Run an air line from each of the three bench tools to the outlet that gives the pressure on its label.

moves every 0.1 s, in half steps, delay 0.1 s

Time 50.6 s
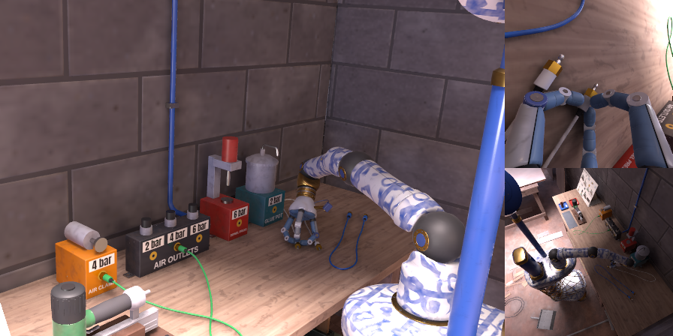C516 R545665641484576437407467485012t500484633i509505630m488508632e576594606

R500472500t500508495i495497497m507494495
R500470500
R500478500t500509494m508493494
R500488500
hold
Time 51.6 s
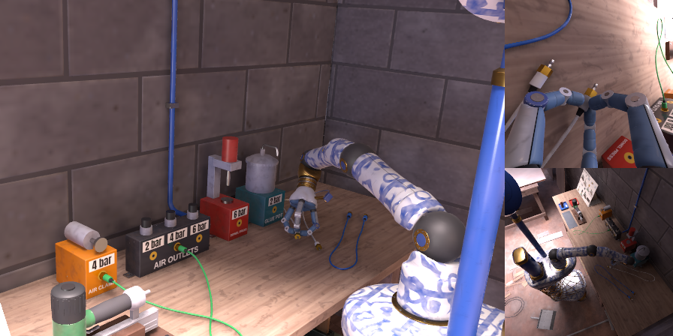C516 R543658640481576438406467488010t500484633i507504629m488509632e576590604

R461468471497532501500
R461474471497534501500t500510493i497497499
R468482472497536501500t500511492i496496498m509491492
R473490475496538502500t500510492i498497499m507491493
R476496477496538502500t500511491i496496498m509490492e512446472
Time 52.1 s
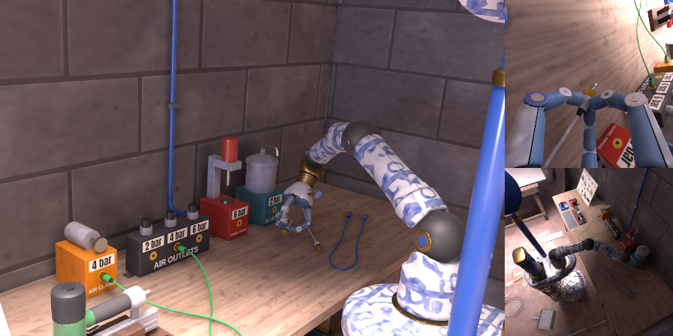C516 R534652633462574444407466518010t500484633i507504630m488508633e574573597

R478498478499538502500t500512491i495495497m510489491
R478498478499538502500t500513490i494494496m511489490
R476500477498536503500
R476500477498536503500t500511491i496496498m509489492
R478498478499538502500i498497499m507490493
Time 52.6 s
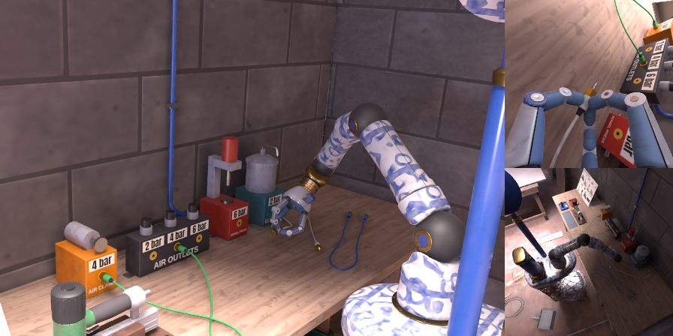C516 R527652627443572459420465548010t500484633i507504629m488508633e576560590

R478498478499538502500i496496498m508489492
R476498477498538503500i498497499m507490493
R476500477498536503500i499497500
R477500475499536502500m506491493
R477500475501536503500
